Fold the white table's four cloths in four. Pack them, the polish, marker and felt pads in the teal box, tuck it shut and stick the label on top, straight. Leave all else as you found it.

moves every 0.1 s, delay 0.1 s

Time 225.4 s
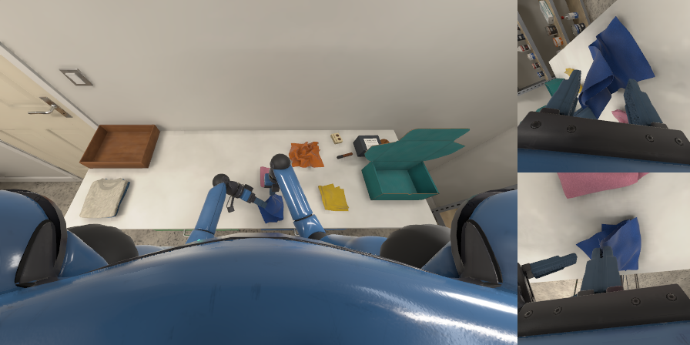C563 R516701324493599486600507499003e548650258 L504706311576561477455574550062e445651248 E500563

L509507498
L509507497
L508506495
L507506495
hold
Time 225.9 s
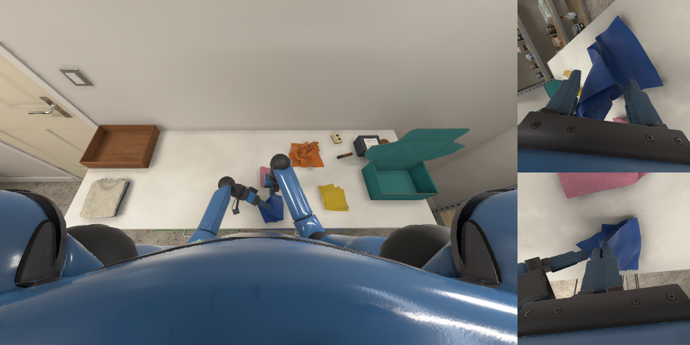C563 R516701324493599486600507499003e548650258 L509710310576561478455574550062e445651249 E500563

L501501499
hold
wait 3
L500499501
hold
hold
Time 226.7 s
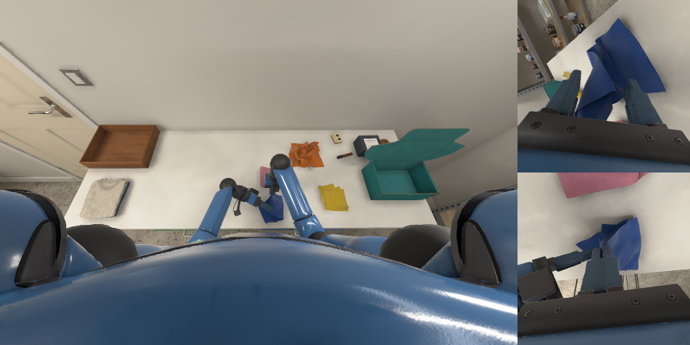C563 R516701324493599486600507499003e548650258 L510711309576561477455574550062e445651249 E500563

hold
L500499500500500500490
hold
hold
hold
hold
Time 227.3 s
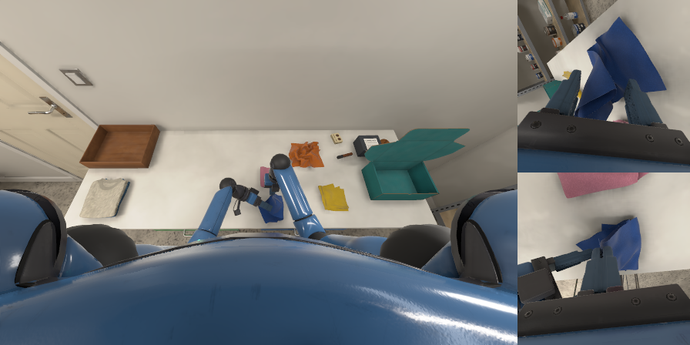C563 R516701324493599486600507499003e548650258 L510711309576561477455574550052e445651249 E500563

hold
L500500500500500500490
hold
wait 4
L501500500500500500489
hold
